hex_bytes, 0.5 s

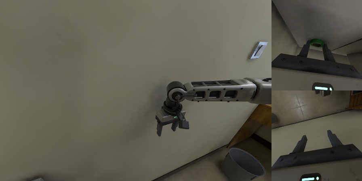R 144 364 288, 0 100 0, -95 0 -33, 70. L -835 483 -66, -61 77 -21, 33 0 -94, 43. Base. Camera 1281, 0 47 88, 100 0 0

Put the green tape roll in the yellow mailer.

8008008008008008005C79307FE42D800800800A6E800800800
